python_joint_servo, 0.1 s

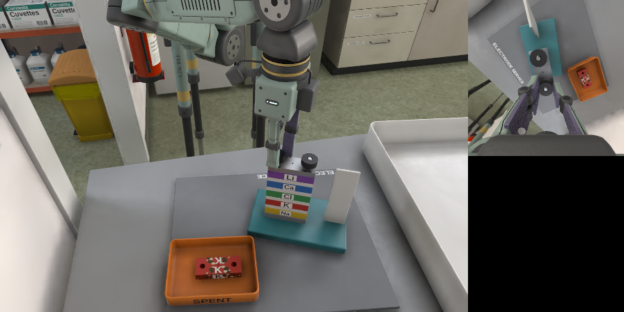R joints 32 123 -84 79 -58 101 167, 738 126 186, 0 0 -100, 91 -42 0, 25. Torso joints 588. Base. Camera 1163 66 559, -74 -2 -67, -1 100 -2
arm.servo_j([0.564, 2.143, -1.464, 1.383, -1.015, 1.763, 2.912])
arm.gripper.move(0.025)
torso.move(0.588)
base.move(0.000, 0.000, 0.000)

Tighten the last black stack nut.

arm.servo_j([0.564, 2.146, -1.467, 1.383, -1.012, 1.761, 2.932])
arm.gripper.move(0.014)
